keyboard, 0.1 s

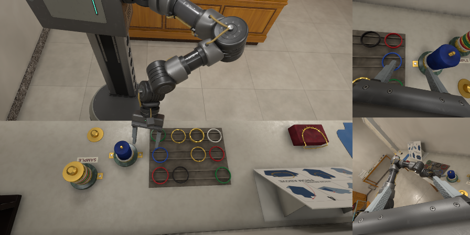R -283 251 478, 87 42 -26, -44 39 -81, 110. L -55 694 236, -9 78 -61, -99 0 15, 77. Base. Camera 765, 8 89 45, 100 -9 0

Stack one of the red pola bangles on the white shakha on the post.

L> d8 r1 s20 e3
